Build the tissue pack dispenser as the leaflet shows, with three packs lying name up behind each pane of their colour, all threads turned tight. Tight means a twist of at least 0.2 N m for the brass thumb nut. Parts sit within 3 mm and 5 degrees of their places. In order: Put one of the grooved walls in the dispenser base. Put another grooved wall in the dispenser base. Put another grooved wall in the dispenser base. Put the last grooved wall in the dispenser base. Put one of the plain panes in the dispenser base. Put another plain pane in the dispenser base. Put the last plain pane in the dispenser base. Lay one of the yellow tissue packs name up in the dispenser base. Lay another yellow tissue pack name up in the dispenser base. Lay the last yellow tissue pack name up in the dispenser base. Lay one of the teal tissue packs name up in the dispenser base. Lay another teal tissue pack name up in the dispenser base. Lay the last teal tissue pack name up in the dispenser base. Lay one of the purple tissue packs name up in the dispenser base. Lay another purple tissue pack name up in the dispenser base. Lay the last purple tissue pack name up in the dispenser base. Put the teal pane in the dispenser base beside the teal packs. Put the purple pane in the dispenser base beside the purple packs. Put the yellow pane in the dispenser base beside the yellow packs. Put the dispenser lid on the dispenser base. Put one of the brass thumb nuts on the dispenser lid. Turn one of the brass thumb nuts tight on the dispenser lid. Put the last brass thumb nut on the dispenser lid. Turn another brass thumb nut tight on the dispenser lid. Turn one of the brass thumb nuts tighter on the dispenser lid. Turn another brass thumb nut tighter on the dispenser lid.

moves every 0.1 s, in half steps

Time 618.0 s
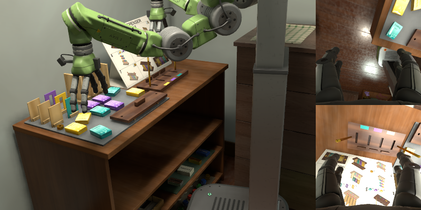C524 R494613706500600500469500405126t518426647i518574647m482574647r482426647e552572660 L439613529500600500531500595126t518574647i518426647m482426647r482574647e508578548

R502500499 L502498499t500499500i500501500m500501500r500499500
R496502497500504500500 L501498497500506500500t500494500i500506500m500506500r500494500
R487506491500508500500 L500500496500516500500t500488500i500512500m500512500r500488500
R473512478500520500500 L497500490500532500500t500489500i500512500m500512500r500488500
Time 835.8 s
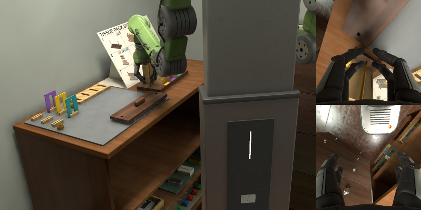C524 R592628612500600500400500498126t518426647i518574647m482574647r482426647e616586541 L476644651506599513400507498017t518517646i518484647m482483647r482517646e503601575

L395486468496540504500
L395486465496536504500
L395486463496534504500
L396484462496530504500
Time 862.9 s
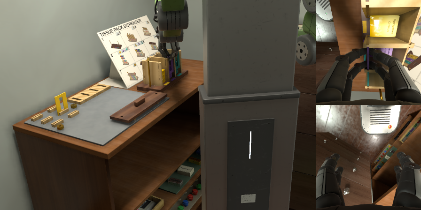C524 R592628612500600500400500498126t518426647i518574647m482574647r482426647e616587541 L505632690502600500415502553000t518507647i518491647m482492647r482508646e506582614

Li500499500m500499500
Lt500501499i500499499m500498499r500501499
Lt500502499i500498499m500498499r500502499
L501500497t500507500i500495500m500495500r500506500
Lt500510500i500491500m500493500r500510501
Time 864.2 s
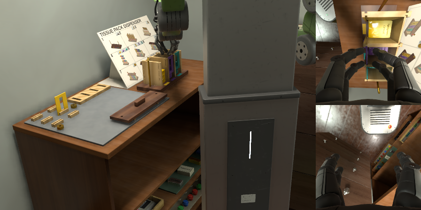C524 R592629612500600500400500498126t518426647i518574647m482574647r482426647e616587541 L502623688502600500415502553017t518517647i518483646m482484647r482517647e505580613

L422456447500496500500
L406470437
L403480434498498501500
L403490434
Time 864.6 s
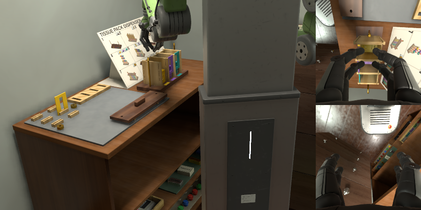C524 R592628612500600500400500498126t518426647i518574647m482574647r482426647e616587541 L484616676502600501414501551017t518517647i518483646m482484647r482517647e499578605

L404498434
L404504434499500503500
L404510434
L404516434
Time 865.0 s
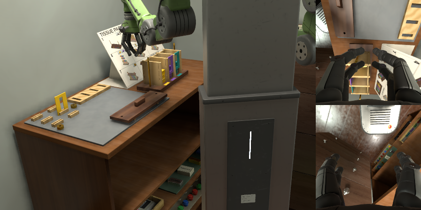C524 R592628612500600500400500498126t518426647i518574647m482574647r482426647e615587541 L467616665502600501414501551017t518517647i518483646m482484647r482517647e494579596

L405520435498502501500
L406524437
L405524440499502503500
L404524441499502503500
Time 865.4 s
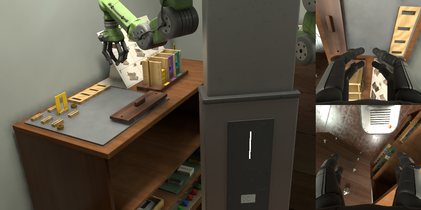C524 R592628612500600500400500498126t518426647i518574647m482574647r482426647e615587541 L444622650502600500415501552017t518517647i518483646m482484647r482517647e488580591

L404526441
L404526441499502503500
L406524442
L404524443
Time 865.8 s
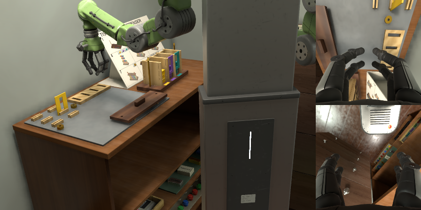C524 R592628612500600500400500498126t518426647i518574647m482574647r482426647e616587541 L423627638501600500415501553017t518517647i518483646m482484647r482517647e480581589

L404526443
L406526442
L406524442
L410524444
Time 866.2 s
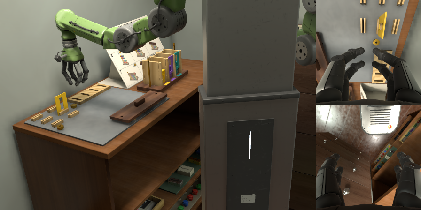C524 R592628612500600500400500498126t518426647i518574647m482574647r482426647e616587541 L406633627501600500415501553017t518517647i518483646m482484647r482517647e469580587

L417520450
L439516463
L462508477
L483502488
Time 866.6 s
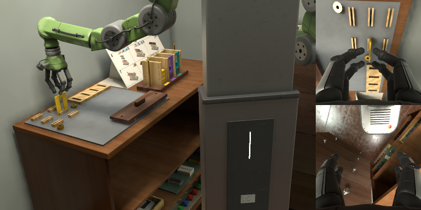C524 R592628612500600500400500498126t518426647i518574647m482574647r482426647e615587541 L389637617501600500415501553017t518517647i518483646m482484647r482517647e459577586

hold
L504498498501502502500
hold
L502500499
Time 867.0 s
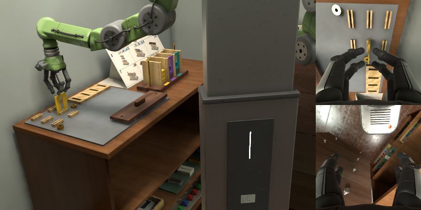C524 R592628612500600500400500498126t518426647i518574647m482574647r482426647e615587541 L389637617500600500416500554017t518517647i518483646m482484647r482517647e459577586

hold
L503510501
L503520501
L503526501
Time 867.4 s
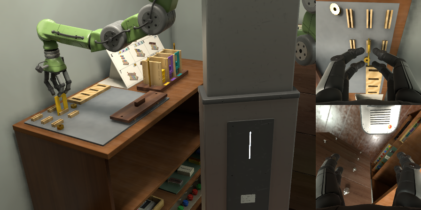C524 R592628612500600500400500498126t518426647i518574647m482574647r482426647e616587541 L389640617500600500416500554017t518517647i518483646m482484647r482517647e459578586

L503524501
L504514500
L504504498
hold
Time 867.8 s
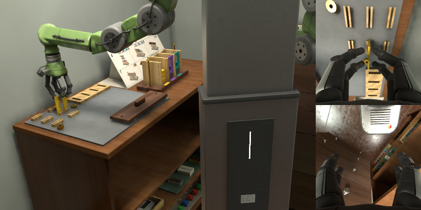C524 R592628612500600500400500498126t518426647i518574647m482574647r482426647e615587541 L389643617500600500416500554017t518517647i518483646m482484647r482517647e459579586

hold
Lt500495500i500504500m500505500r500495500
hold
Lt500495500i500504500m500506500r500495500
Lt500495500i500504500m500506500r500494500
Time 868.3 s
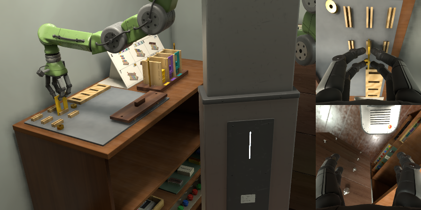C524 R592628612500600500400500498126t518426647i518574647m482574647r482426647e615587541 L389643617500600500416500554009t518512647i518487646m482488647r482513647e459579586

Lt500495500i500504500m500506500r500495500
Lt500495500i500504500m500506500r500494500
Lt500495500i500504501m500501500r500497500
Lt500500499i500505500m500501499r500499499
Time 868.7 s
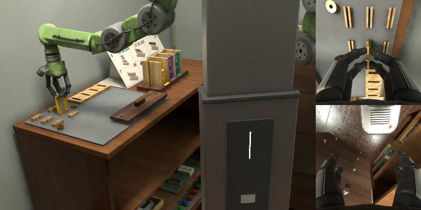C524 R592628612500600500400500498126t518426647i518574647m482574647r482426647e615587541 L389643617500600500416500554002t518508647i518490647m482491648r482509648e459579586

Lt500492496i500510495m500513494r500488494
Lt500485492i500520488m500525487r500478488
Lt500478488i500527483m500531481r500470482
Lt500480489m500530482
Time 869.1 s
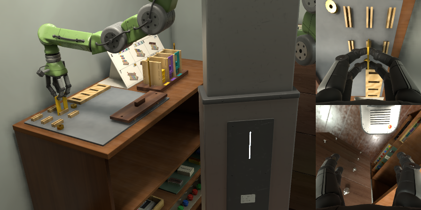C524 R592628612500600500400500498126t518426647i518574647m482574647r482426647e616587541 L389643617500600500416500554000t518506646i518492646m482493647r482507646e459579586

L502490499
L502476499r500472483
L511456504
L526440512
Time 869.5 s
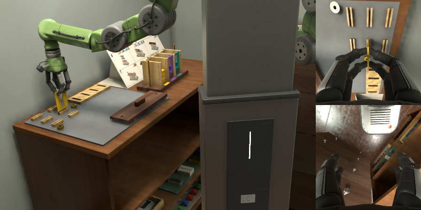C524 R592628612500600500400500498126t518426647i518574647m482574647r482426647e615587541 L390637618500600500416500554000t519506646i518492646m482493647r482507646e460578586

L546436526
L570440541
L584446552
L588452557
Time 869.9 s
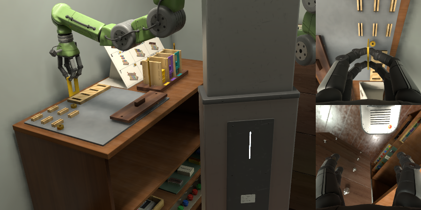C524 R592628612500600500400500498126t518426647i518574647m482574647r482426647e616587541 L404625627499600500416499554000t519506646i518492646m482493647r482507646e468578587

L589456558
L588458561
L589458563499498498500
L588458564
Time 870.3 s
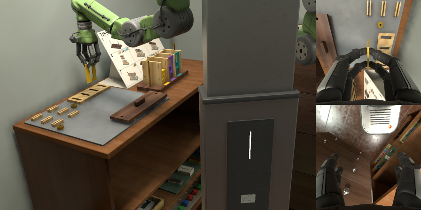C524 R592628612500600500400500498126t518426647i518574647m482574647r482426647e616587541 L422617640499600500415499553000t519506646i518492646m482493647r482507646e477576591

L588458564
L586458565
L588458564
L588460561
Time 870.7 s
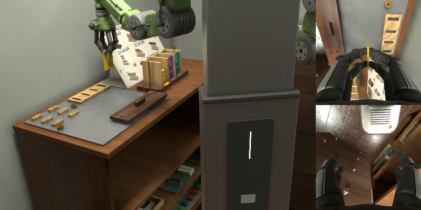C524 R592628612500600500400500498126t518426647i518574647m482574647r482426647e616587541 L440608654499600500415500553000t519506646i518492646m482493647r482507646e483572595

L591462557
L594464554
L596468549
L600472544
